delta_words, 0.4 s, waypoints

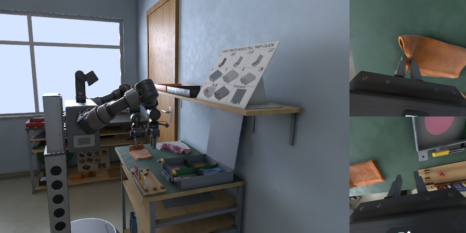R -132 458 1544, -3 100 7, 37 7 -92, 32. L -287 557 1881, 4 100 -7, 41 -8 -91, 11. Base. Camera 1381, 0 17 99, 100 -1 0

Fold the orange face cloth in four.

R right 0 L right 12 up 32 near 29 tipaway 3 cw 1 tipleft 2 close 2 B500500500
